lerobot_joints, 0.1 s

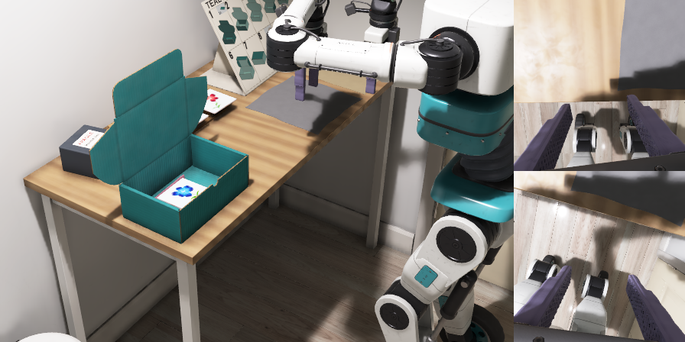R joints 84 30 -84 123 -92 95 -96, 331 -79 159, 0 0 -100, 15 -99 0, 75. L joints 89 22 -89 93 -91 91 -100, 461 60 159, 0 0 -100, 16 -99 0, 75. Torso joints 373. Base. Camera -449 1554 1106, 48 -67 -57, -81 -58 0
{"right_j1.pos": 84.4, "right_j2.pos": 29.9, "right_j3.pos": -84.3, "right_j4.pos": 123.2, "right_j5.pos": -92.4, "right_j6.pos": 95.0, "right_j7.pos": -95.6, "right_grip.pos": 59, "left_j1.pos": 89.3, "left_j2.pos": 21.6, "left_j3.pos": -89.0, "left_j4.pos": 92.8, "left_j5.pos": -90.7, "left_j6.pos": 90.9, "left_j7.pos": -99.8, "left_grip.pos": 59, "t1.pos": 372.7, "forward.pos": 0.0, "left.pos": 0.0, "turn_left.pos": 0.0}

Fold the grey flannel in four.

{"right_j1.pos": 84.4, "right_j2.pos": 29.7, "right_j3.pos": -84.3, "right_j4.pos": 123.2, "right_j5.pos": -92.4, "right_j6.pos": 95.1, "right_j7.pos": -95.6, "right_grip.pos": 59, "left_j1.pos": 89.2, "left_j2.pos": 21.8, "left_j3.pos": -88.9, "left_j4.pos": 93.0, "left_j5.pos": -90.7, "left_j6.pos": 90.8, "left_j7.pos": -99.8, "left_grip.pos": 59, "t1.pos": 372.7, "forward.pos": 0.0, "left.pos": 0.0, "turn_left.pos": -4.6}
